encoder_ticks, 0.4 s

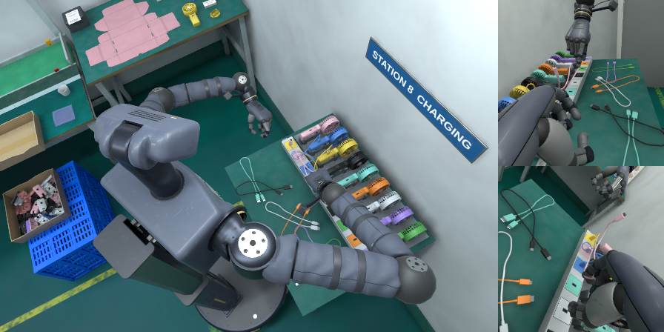R joints 83 63 -120 124 49 -26 12, 410 -169 140, 11 -5 -99, 41 91 0, 23, tips 15 29 124, 12 90 126, 6 44 74, -10 40 66, -21 39 60. L joints 50 41 -65 76 -60 77 124, 457 139 153, -49 -25 -84, -13 97 -21, 10, tips 17 -30 106, 17 -65 108, 6 -44 74, -10 -40 66, -22 -39 60. Torso joints 814. Base. Camera 18 -386 1224, 26 39 -88, 65 -75 -14
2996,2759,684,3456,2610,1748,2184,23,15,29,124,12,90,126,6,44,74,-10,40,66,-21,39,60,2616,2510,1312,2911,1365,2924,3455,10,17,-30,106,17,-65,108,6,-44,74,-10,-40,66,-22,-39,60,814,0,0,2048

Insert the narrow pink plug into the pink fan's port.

3021,3010,591,3577,2659,1782,1967,0,16,29,124,20,40,115,6,44,74,-10,40,66,-21,39,60,2614,2520,1309,2951,1356,2903,3479,10,17,-30,106,17,-65,108,6,-44,74,-10,-40,65,-21,-39,59,815,0,0,2049
